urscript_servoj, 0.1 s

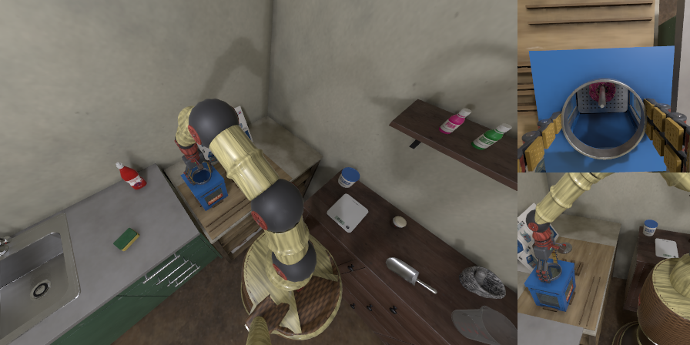R joints -1 24 31 81 1 44 2, 657 14 231, 1 1 -100, 2 100 1, 105. Torso joints 368. Base. Camera 35 143 1030, 43 -39 -81, -67 -75 0
servoj([-0.0171, 0.4212, 0.5364, 1.4077, 0.0109, 0.7626, 0.0321])
rq_move(53)
set_torso([0.368])
set_base([0.000, 0.000, 0.0000])

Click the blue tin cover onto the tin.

servoj([-0.0130, 0.4232, 0.5363, 1.4061, 0.0108, 0.7620, 0.0279])
rq_move(71)
set_base([0.000, 0.000, -0.0002])
